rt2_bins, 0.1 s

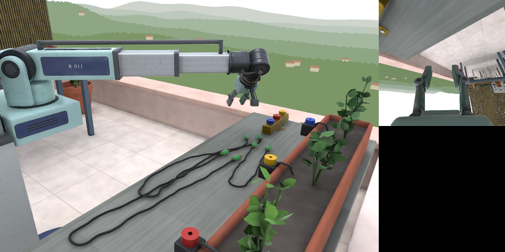R 613 -496 120, 34 50 -80, -83 56 0, 46. Base. Camera -373 -1021 477, 73 56 -39, 61 -79 1

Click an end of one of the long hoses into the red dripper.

0 123 111 123 134 123 116 134 128 128 128
